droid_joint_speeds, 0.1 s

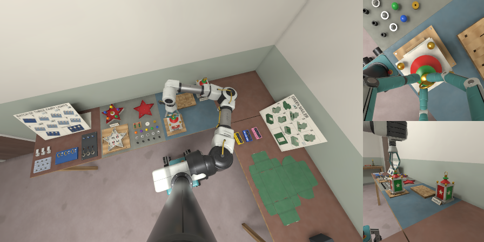R joints 83 36 -79 108 -94 98 -43, 433 -60 245, 0 0 -100, 42 -91 0, 15, tips 0 -14 199, 12 6 200, -12 7 200. Torso joints 423. Base. Camera 39 -22 1142, 35 -10 -93, -28 -96 0

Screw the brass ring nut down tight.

[0.00, -0.01, 0.01, 0.02, -0.04, 0.01, 0.52, 0.91, 0.000, 0.000, 0.000, 0.000, 0.000, 0.000, 0.000, 0.000, 0.000, 0.000, 0.000, 0.000, 0.00]
